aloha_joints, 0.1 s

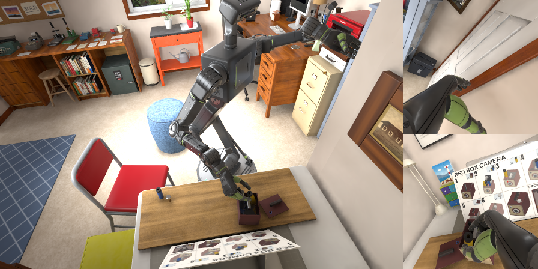R joints -27 25 32 117 36 -39 66, 405 -455 131, 72 40 -57, 49 -87 0, 21, tips 15 22 124, 15 73 126, 6 43 74, -10 40 66, -21 39 60. L joints 98 46 -65 122 -136 86 -20, 539 125 553, 73 -65 -20, -60 -75 26, 96, tips 15 12 123, 21 -106 124, 4 -106 125, -13 -107 122, -28 -104 102. Torso joints 462. Base. Camera 578 -901 939, -48 53 -69, 79 61 -8
[1.707, 0.802, -1.129, 2.126, -2.372, 1.503, -0.352, 1.00, 0.015, 0.012, 0.123, 0.021, -0.106, 0.124, 0.004, -0.106, 0.125, -0.013, -0.107, 0.122, -0.028, -0.104, 0.102, -0.468, 0.443, 0.562, 2.041, 0.628, -0.680, 1.158, 0.22, 0.015, 0.022, 0.124, 0.015, 0.073, 0.126, 0.006, 0.043, 0.074, -0.010, 0.040, 0.066, -0.021, 0.039, 0.060, 0.462, 0.000, 0.000, 0.000]

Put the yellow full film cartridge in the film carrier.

[1.707, 0.802, -1.129, 2.126, -2.372, 1.503, -0.352, 1.00, 0.015, 0.012, 0.123, 0.021, -0.106, 0.124, 0.004, -0.106, 0.125, -0.013, -0.107, 0.122, -0.028, -0.104, 0.102, -0.468, 0.443, 0.562, 2.042, 0.628, -0.681, 1.159, 0.17, 0.015, 0.026, 0.125, 0.015, 0.066, 0.126, 0.006, 0.043, 0.074, -0.010, 0.040, 0.065, -0.021, 0.039, 0.059, 0.462, 0.000, 0.000, 0.000]
